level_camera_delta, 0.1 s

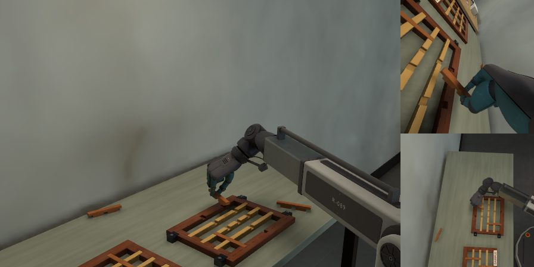R 50 617 1326, -20 94 27, -89 -6 -45, 0, tips 15 37 122, 16 61 122, 7 33 70, -8 29 64, -17 31 57. Base. Camera 687, 0 30 95, 100 0 0

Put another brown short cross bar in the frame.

R487506462499481500501t502514495i501488496m500500500r500500499l501500501
